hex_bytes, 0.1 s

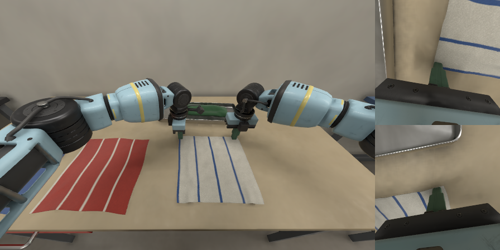R 212 425 379, -1 100 0, 100 1 1, 0. L -32 425 381, 0 100 0, -1 0 -100, 0. Base. Head 0 43. Camera 1289, 0 68 73, 100 0 0

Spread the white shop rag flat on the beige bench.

80E801800800800800FFF7FE7F9800800800800FFF800800800800800
